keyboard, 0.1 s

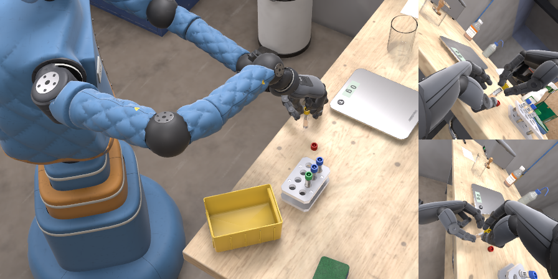R 146 1327 1140, 1 100 0, 96 -1 29, 8, tips 17 33 124, 24 55 124, 6 59 124, -13 41 59. L 149 1369 1158, 19 10 -98, -98 0 -19, 32, tips 17 -22 123, 26 -71 124, 6 -71 125, -13 -40 66. Camera 1409, -6 78 62, 100 7 0

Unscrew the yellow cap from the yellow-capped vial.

R> d1 w3 x8 L> s1
